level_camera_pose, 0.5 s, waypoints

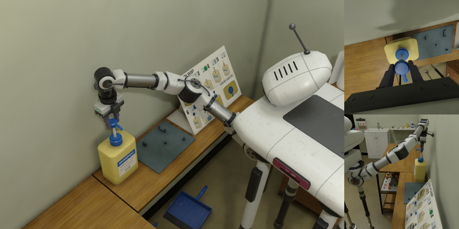R -248 1060 1071, 1 100 1, 65 -1 76, 36. Base. Camera 1377, 0 69 72, 100 1 0
R438765518501600501565499576036 B500500500

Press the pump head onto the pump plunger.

R438772518501600500566500576026
